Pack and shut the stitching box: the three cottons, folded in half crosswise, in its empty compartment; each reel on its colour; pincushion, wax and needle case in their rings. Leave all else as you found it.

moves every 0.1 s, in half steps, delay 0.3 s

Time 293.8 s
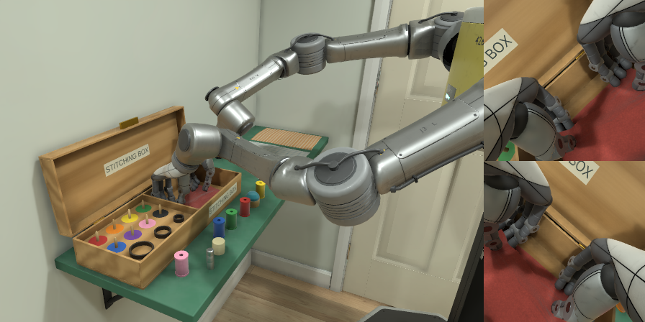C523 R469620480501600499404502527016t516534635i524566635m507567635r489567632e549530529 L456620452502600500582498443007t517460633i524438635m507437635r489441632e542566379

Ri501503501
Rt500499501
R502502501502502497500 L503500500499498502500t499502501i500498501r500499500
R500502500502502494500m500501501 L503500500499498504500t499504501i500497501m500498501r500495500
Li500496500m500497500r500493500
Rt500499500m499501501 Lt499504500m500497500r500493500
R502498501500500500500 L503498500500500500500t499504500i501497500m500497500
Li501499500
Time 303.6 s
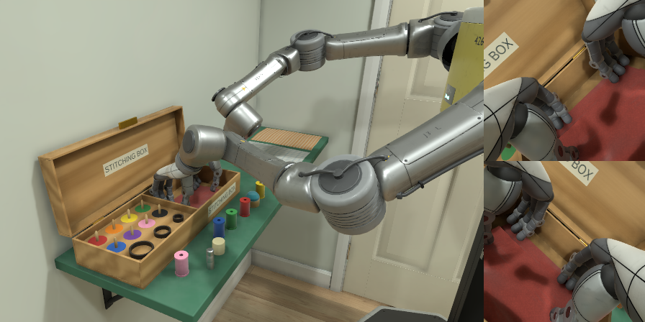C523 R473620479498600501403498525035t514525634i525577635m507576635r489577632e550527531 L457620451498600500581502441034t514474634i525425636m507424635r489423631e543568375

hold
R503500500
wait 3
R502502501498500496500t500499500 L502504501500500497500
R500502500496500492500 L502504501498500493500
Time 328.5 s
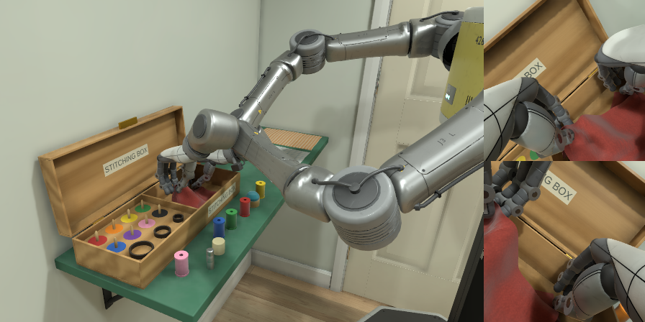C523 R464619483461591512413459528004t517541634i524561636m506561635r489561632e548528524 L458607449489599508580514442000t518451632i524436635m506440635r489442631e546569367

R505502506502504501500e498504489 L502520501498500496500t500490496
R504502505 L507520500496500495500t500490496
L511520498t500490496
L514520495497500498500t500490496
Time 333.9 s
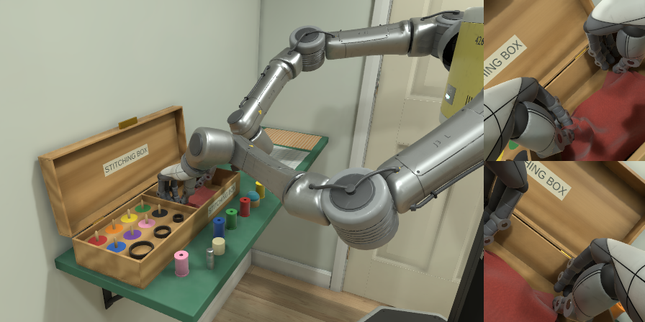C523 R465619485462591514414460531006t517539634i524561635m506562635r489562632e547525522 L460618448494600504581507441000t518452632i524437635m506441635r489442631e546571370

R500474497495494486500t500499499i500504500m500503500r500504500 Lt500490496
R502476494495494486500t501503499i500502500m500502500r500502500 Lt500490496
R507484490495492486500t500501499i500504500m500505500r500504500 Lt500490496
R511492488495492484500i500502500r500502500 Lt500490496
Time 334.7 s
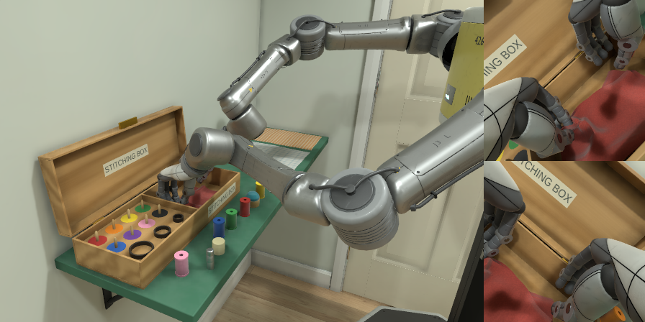C523 R466613481480598506405479525022t515532634i524569635m506570635r489570632e547518526 L460618448494600504581507441000t518452632i524437635m506441635r489442631e547571369

R514500488497494485500t499495500i500505500m500504500r500505500 Lt500490496
R514502488495494486500t500498500i500502500m500502500r500502500 Lt500490496
R512512491496496489500t499496500i500504500m500505500r500504500 Lt500490496
R508522496498498493500t499496500i500504500m500504500r500504500 Lt500490496
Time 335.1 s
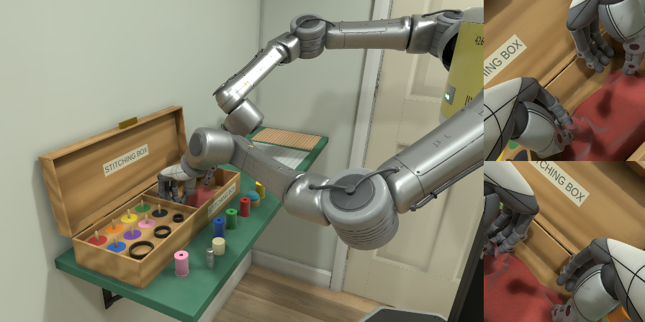C523 R469614478491600503402491520029t515528634i525574635m506574635r489575632e548517527 L460618448494600504581507441000t518452632i524437635m506441635r489442631e547571369

R507524498498498496500 Lt500490496
R507520498500500497500 Lt500490496
R504514498 Lt500490496
R504508498 Lt500490496
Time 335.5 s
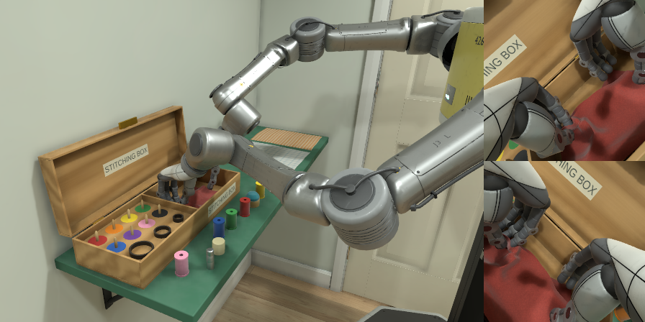C523 R471618476497600501402497518039t514523634i525579635m506579635r489580632e548520526 L460618448494600504581507441000t518452632i524437635m506441635r489442631e547571369

R504504501 Lt500490496
Lt500490496
Rt500499500 Lt500490496
Lt500490496
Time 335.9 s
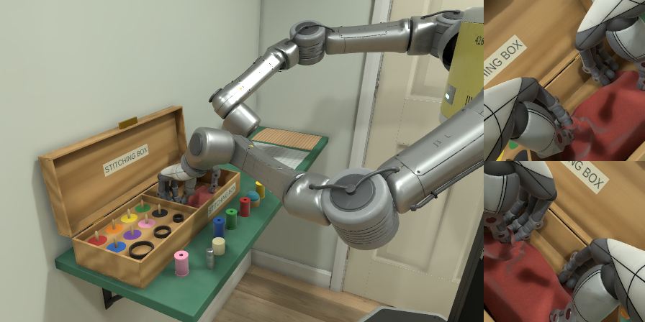C523 R471620476498600501402498518039t514523634i525579635m506579635r489580632e548522525 L460618448494600504581507441000t518452632i524437635m506441635r489442631e547571370

L502498501t500490496
Rt500501500i500498500m500499500r500498500 Lt500490496
R504504501t500503500r500495500 Lt500490496
R507504500t501510498i500495499m500498499r500495500 Lt500490496
R507504500t501516497i500492498m500496499r500496500 Lt500490496
R507502500t501515497i499492499 Lt500490496
R507500500t500510498i499494499m500496500r500497500 Lt500490496
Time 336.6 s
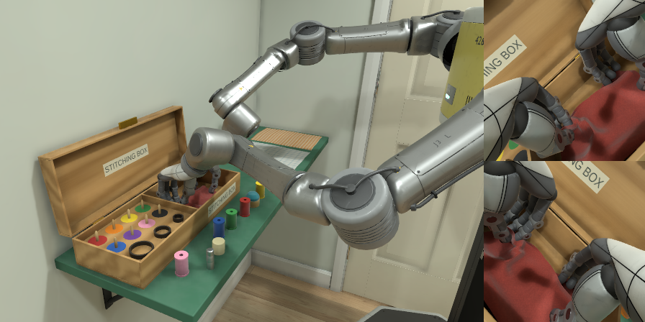C523 R472620476498600501402498518035t515526633i525576635m506578635r489576632e548522526 L460618448494600504581507441000t518452632i524437635m506441635r489442631e547571370

R509500502t499506499i500496500m500496500r500496500 Lt500490496
R510498500500500503500t499505499i500496499m500495500r500496500 Lt500490496
R510498500t499504500i500496500m500496500r500496500 Lt500490496
R507498500500500503500t499504499i500496499m500496499r500497500 Lt500490496
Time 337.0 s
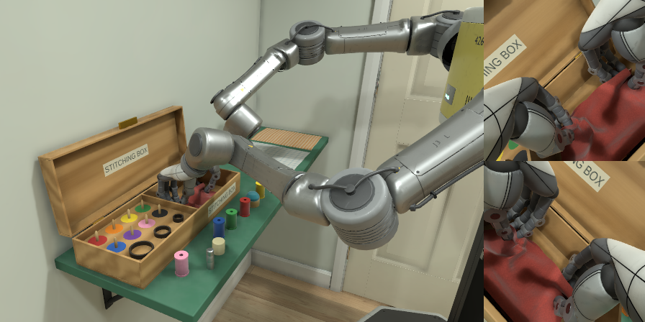C523 R473620476498600501402498518013t517541631i524568634m506572634r489572632e548522526 L460618448494600504581507441000t518452632i524437635m506441635r489442631e547571370

R506498502500500503500t499504500i500497500m500497500r500497500 Lt500490496
R507498500500500503500t499504499i500497500m500497500r500497500 Lt500490496
R507498500500500503500t499503499i500497500m500497500r500497500 Lt500490496
Rt499504499i500496499m500497500r500496500 Lt500490496
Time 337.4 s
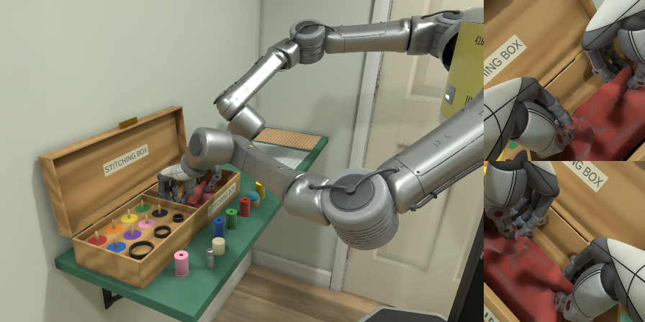C523 R474620476496600501402495518003t518546630i524563633m506567633r489567632e548521527 L460618448494600504581507441000t518452632i524437635m506441635r489442631e547571370

Rt499502500 Lt500490496
Rt499500500i500498499 Lt500490496
Rt499498501i500499500m500499500r500498500 Lt500490496
Rt498495502i500501501m500500501 Lt500490496
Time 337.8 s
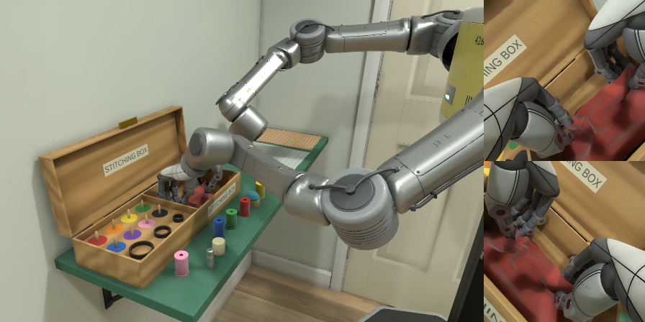C523 R474620476494600501402494518001t518546631i524562634m506564634r489562632e548521527 L460618448494600504581507441000t518452632i524437635m506441635r489442631e547571370

Rm500501501 Lt500490496
Rt499495502 Lt500490496
Rr500499500 Lt500490496
Rt499496501 Lt500490496
Rt499495501i500501500 Lt500490496
Lt500490496
Lt500490496
Rt499496502i500501501 Lt500490496
Lt500490496
Lt500490496
R504502501i500499500 Lt500490496
Rm500499500r500499500 Lt500490496
Lt500490496
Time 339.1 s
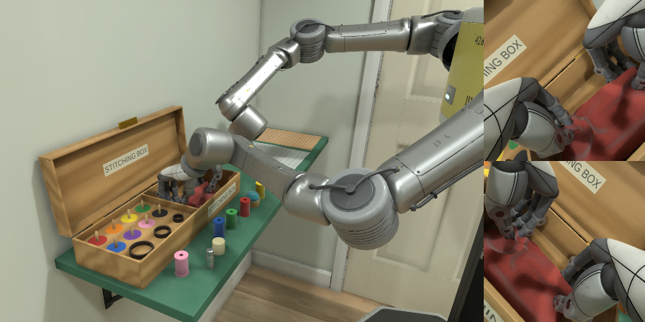C523 R474620476494600501402494518006t517542633i525564635m506565635r489560632e548520527 L460618448494600504581507441000t518452632i524437635m506441635r489442631e547571370

Lt500490496
Lt500490496
Lt500490496
Lt500490496
Lt500490496
Lt500490496
Lt500490496
Lt500490496
Lt500490496
Lt500490496
Lt500490496
Lt500490496
Lt500490496
Lt500490496
Lt500490496
Lt500490496
Lt500490496
Lt500490496
Lt500490496
Lt500490496
Lt500490496
Lt500490496
Lt500490496
Lt500490496
Lt500490496
Lt500490496
Lt500490496
Lt500490496
Lt500490496
Lt500490496
Lt500490496
Lt500490496
Lt500490496
Lt500490496
Lt500490496
Lt500490496
Lt500490496
R502498501500500497500 Lt500490496
R502496501498500496500 Lt500490496
R502492501 Lt500490496
R503490502t500499500i500499500 Lt500490496
R502488501 Lt500490496
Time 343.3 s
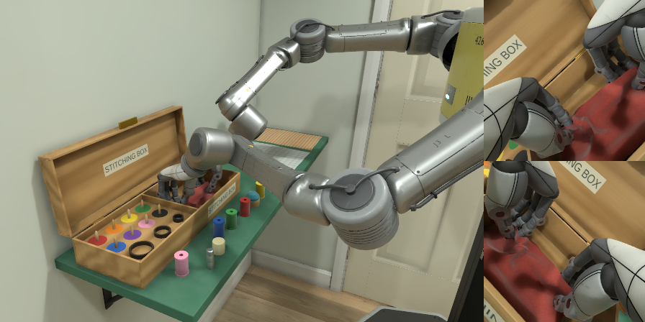C523 R474620476496600501402496518008t517540634i525564635m506564635r489559632e548520527 L460618448494600504581507441000t518452632i524437635m506441635r489442631e547571370

R500490503t499496500i500503500m500503500r500507499 Lt500490496
Lt500490496
Rr500507500 Lt500490496
R503498500 Lt500490496
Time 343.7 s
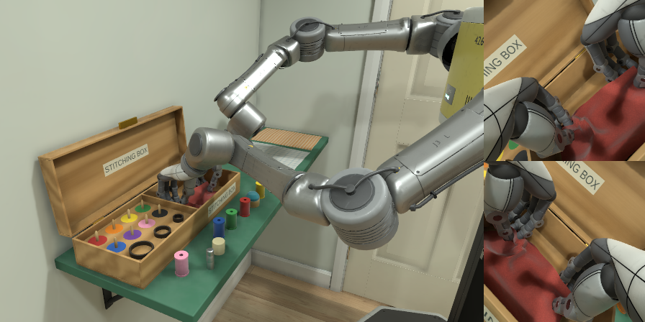C523 R474618476496600500402496518009t516538634i525563635m506564635r489559632e548519528 L460618448494600504581507441000t518452632i524437635m506441635r489442631e547571370

Lt500490496
Lt500490496
Lt500490496
Lt500490496
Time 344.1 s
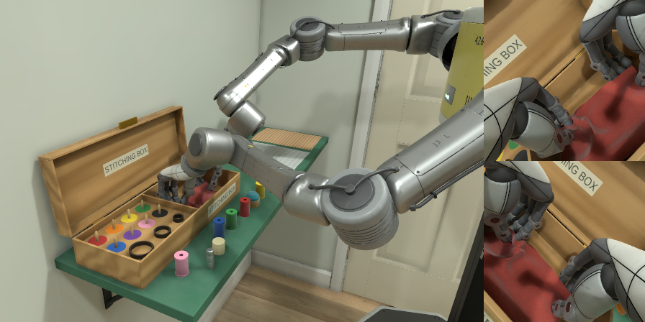C523 R474618476496600500402496518016t516534634i525567635m506567635r489568631e548519528 L460618448494600504581507441000t518452632i524437635m506441635r489442631e547571370

Lt500490496
Lt500490496
Lt500490496
Lt500490496
Lt500490496
R502496501 Lt500490496
Lt500490496
Lt500490496
Lt500490496
Lt500490496
Lt500490496
Lt500490496
Lt500490496
Lt500490496
Lt500490496
Lt500490496
Lt500490496
Lt500490496
Lt500490496
Lt500490496
Lt500490496
Lt500490496
Lt500490496
Lt500490496
Lt500490496
Lt500490496
Lt500490496
Lt500490496
Lt500490496
Lt500490496
Lt500490496
Lt500490496
Lt500490496
Lt500490496
Lt500490496
Lt500490496
Lt500490496
Lt500490496
Lt500490496
Lt500490496
Lt500490496
Lt500490496
Lt500490496
Lt500490496
R504498501t500502500i500498500m500499500r500498500 Lt500490496
R506498499t500501500i500499500m500501500r500496500 Lt500490496
R506498499t500505499i500497499m500499500r500494500 Lt500490496
R507498498t500501500i500498500r500499500 Lt500490496
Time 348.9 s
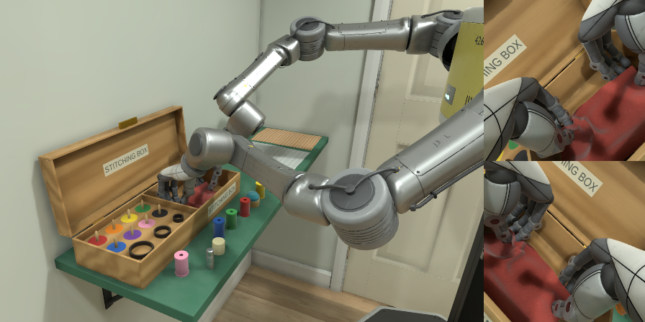C523 R474618476496600500402496518016t516535634i525566635m506567635r489567631e548519528 L460618448494600504581507441000t518452632i524437635m506441635r489442631e547571370

Rt501504500i500496500m500496500r500498500 Lt500490496
R506498499i500496500m500496500r500495500 Lt500490496
Rt501504500i500495500m500496500 Lt500490496
Rt501504500i500495500m500496500r500495500 Lt500490496
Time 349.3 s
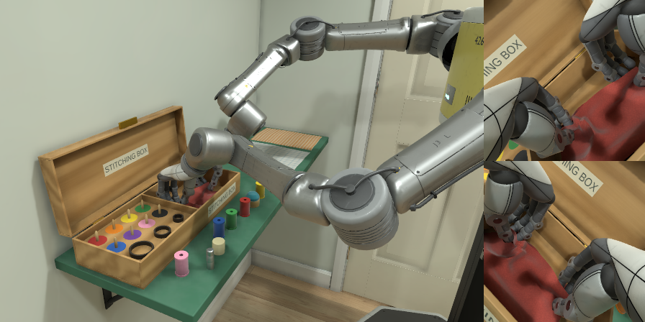C523 R475618476496600500402496518010t516538634i525563635m506565635r489563631e548519528 L460618448494600504581507441000t518452632i524437635m506441635r489442631e547571370

Ri500495500m500496500r500495500 Lt500490496
Rt501504500i500495500m500496500r500495500 Lt500490496
Rt501504500i500494499m500495500r500495500 Lt500490496
Rt501505500i500493498m500495500 Lt500490496
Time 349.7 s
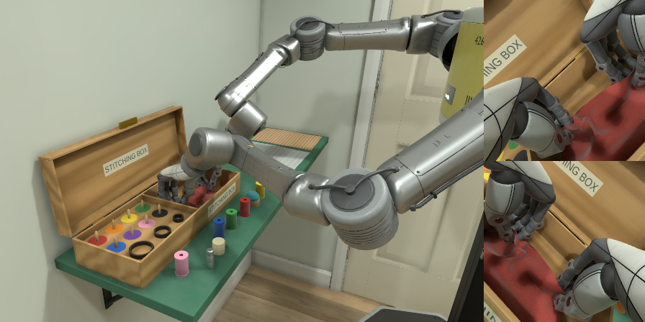C523 R475618476496600500402496518001t517542634i525558636m506560635r489556632e548519528 L460618448494600504581507441000t518452632i524437635m506441635r489442631e547571370

Rt501504500m500495500 Lt500490496
Rt501505499i499497499m500499499 Lt500490496
Rt502513496i497493498m500497498 Lt500490496
Rt502519493i497490496m499495497 Lt500490496
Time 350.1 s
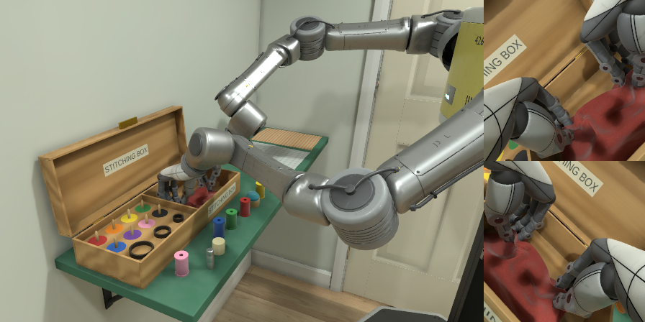C523 R475618476496600500402496518000t517541636i526555636m507556636r489551632e548519528 L460618448494600504581507441000t518452632i524437635m506441635r489442631e547571370

Rt503522492i496487495m499493497 Lt500490496
Rt503522492 Lt500490496
Rt502521492 Lt500490496
Rt502521492 Lt500490496
Rt502521492 Lt500490496
Rt502521492 Lt500490496
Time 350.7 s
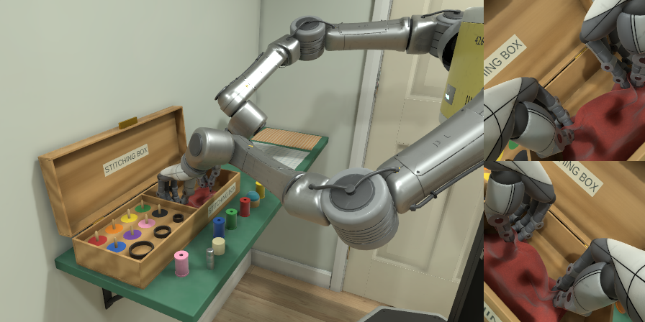C523 R475618476496600500402496518000t517543635i525555636m506555636r489551632e548519528 L460618448494600504581507441000t518452632i524437635m506441635r489442631e547571370

Rt502521492 Lt500490496
Rt502521492 Lt500490496
Rt502521492 Lt500490496
Rt502521492 Lt500490496
Rt502521492 Lt500490496
Rt502521492 Lt500490496
Rt502521492 Lt500490496
Rt502521492 Lt500490496
Rt502521492 Lt500490496
R504494501t502521492 Lt500490496
R504490501t502521492 Lt500490496
R506486499t502521492 Lt500490496
R508484499502500501500t502521492 Lt500490496
R508480499t502521492 Lt500490496
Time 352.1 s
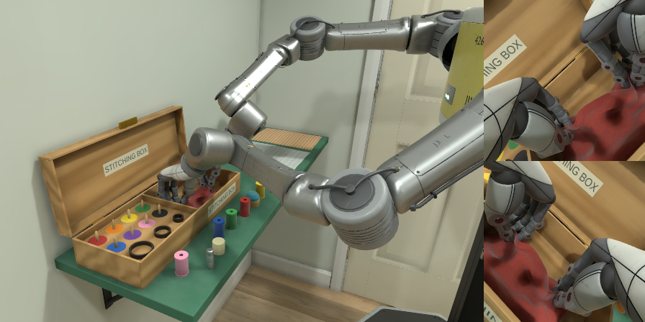C523 R475617476496600500402496518000t517543635i525555636m506555636r489551632e548518528 L460618448494600504581507441000t518452632i524437635m506441635r489442631e547571370

R508478499t502521492 Lt500490496
R507480500499500502500t502521492 Lt500490496
R507484500t502521492 Lt500490496
R507488500t502521492 Lt500490496
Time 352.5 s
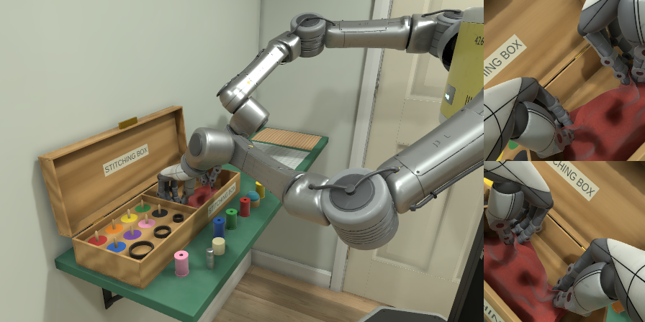C523 R476614475496600501402496518000t517543635i525555636m506555636r489551632e548515529 L460618448494600504581507441000t518452632i524437635m506441635r489442631e547571370

Rt502521492 Lt500490496
R503496500t502521492 Lt500490496
Rt502521492 Lt500490496
R503498500502500501500t502521492 Lt500490496
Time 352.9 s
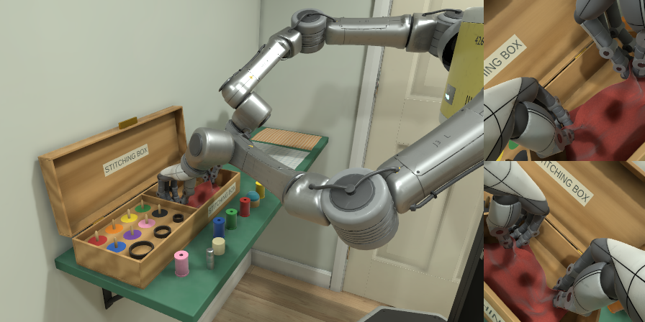C523 R477611475495600500402495518000t517543635i525555636m506555636r489551632e548513530 L460618448494600504581507441000t518452632i524437635m506441635r489442631e547571370

Rt502521492 Lt500490496
Rt502521492 Lt500490496
Rt502521492 Lt500490496
Rt502521492 Lt500490496
